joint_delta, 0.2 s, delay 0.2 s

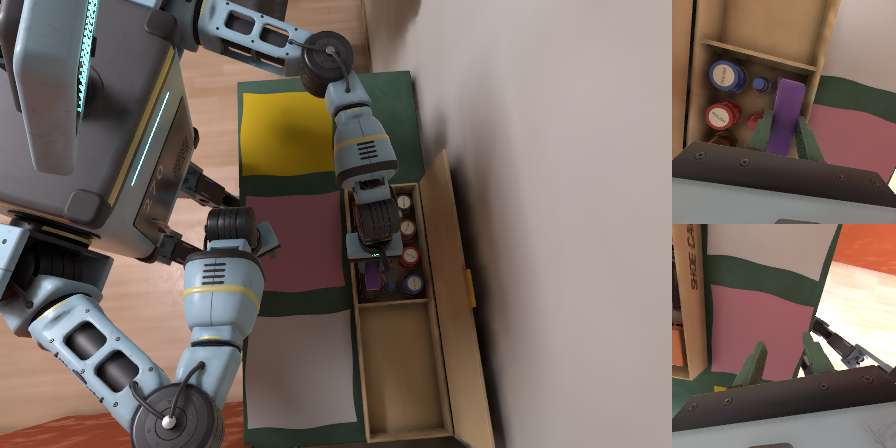R joints 117 29 -112 135 -96 75 -26, 293 -115 157, 6 -7 -100, -74 -67 0, 50. L joints 94 5 -95 68 85 -66 -8, 533 -60 101, 8 -24 -97, -95 -31 0, 31. Torso joints 490. Base. Camera 491 -236 1039, -6 26 -96, 97 23 0

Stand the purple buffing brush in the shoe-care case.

L472485494469483522487489 B500500500
